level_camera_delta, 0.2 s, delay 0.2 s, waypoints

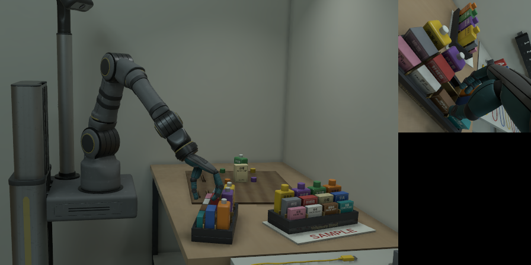R 25 375 1254, -2 98 -21, 99 -1 -14, 35, tips 13 15 105, 17 63 106, 3 63 105. Base. Camera 470, 0 16 99, 100 -2 0

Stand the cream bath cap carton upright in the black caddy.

R543450568509524498499t500500500i500500500m500500500 B500501500
